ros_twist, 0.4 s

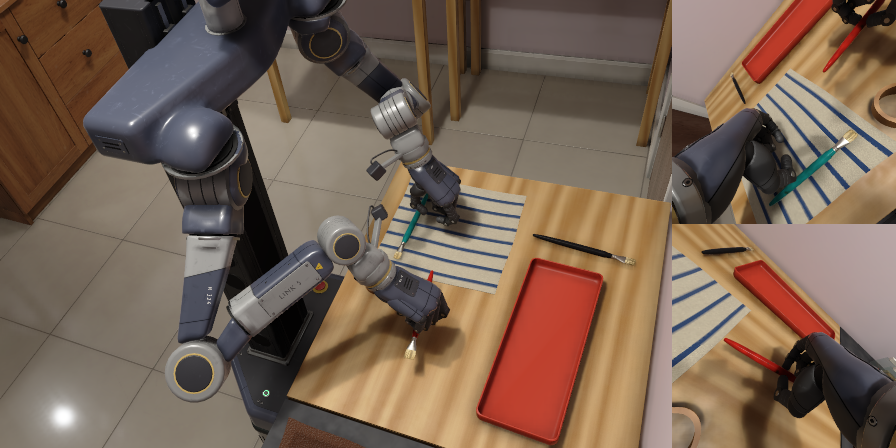R 395 -183 37, 0 0 -100, 100 5 0, 1, tips 17 35 106, 19 57 108, 6 45 64, -10 42 57, -22 41 52. L 341 53 36, -18 3 -98, -96 22 18, 10, tips 17 -29 107, 17 -65 108, 6 -43 74, -10 -41 65, -21 -39 59. Base. Camera 655 -783 1027, -37 57 -73, 91 38 -16

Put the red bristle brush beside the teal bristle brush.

right_twist: {linear: {x: -0.018, y: 0.051, z: -0.001}, angular: {x: -0.01, y: 0.05, z: -0.02}}
right_gripper: {position: 0.000}
right_thumb: {thumb_x: 0.000, thumb_y: 0.000, thumb_z: 0.000}
right_index: {index_x: 0.000, index_y: 0.000, index_z: 0.000}
right_middle: {middle_x: 0.000, middle_y: 0.000, middle_z: 0.000}
right_ring: {ring_x: 0.000, ring_y: 0.000, ring_z: 0.000}
right_little: {little_x: 0.000, little_y: 0.000, little_z: 0.000}
left_twist: {linear: {x: 0.135, y: 0.010, z: -0.002}, angular: {x: -0.04, y: -0.09, z: -0.69}}
left_gripper: {position: 0.011}
left_thumb: {thumb_x: 0.000, thumb_y: 0.000, thumb_z: 0.000}
left_index: {index_x: 0.000, index_y: 0.000, index_z: 0.000}
left_middle: {middle_x: 0.000, middle_y: 0.000, middle_z: 0.000}
left_ring: {ring_x: 0.000, ring_y: 0.000, ring_z: 0.000}
left_little: {little_x: 0.000, little_y: 0.000, little_z: 0.000}
cmd_vel: {linear: {x: 0.000, y: 0.000}, angular: {z: 0.000}}
